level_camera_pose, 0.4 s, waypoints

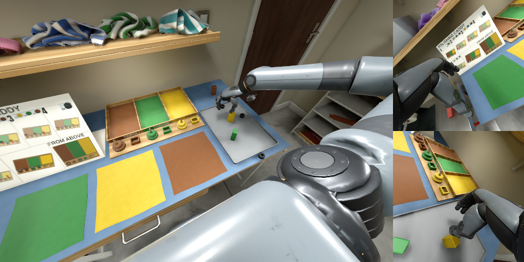R 149 456 507, -1 100 0, -87 -1 50, 44, tips 17 17 123, 26 77 125, 6 77 124, -13 40 67. L -628 286 -79, 0 100 1, 43 1 -90, 96, tips 17 13 122, 29 -106 123, 6 -107 125, -18 -107 121. Base. Head -26 52. Camera 1391, 0 78 62, 100 0 0
R537614377499600500413499550044t500500500i500500500m500500500r500500500 L343571230500600501543501410096t500500500i500500500m500500500r500500500 B500500500 E500500

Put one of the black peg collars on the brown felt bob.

R564615388500600500420499559044i500499500m500501500 E501500
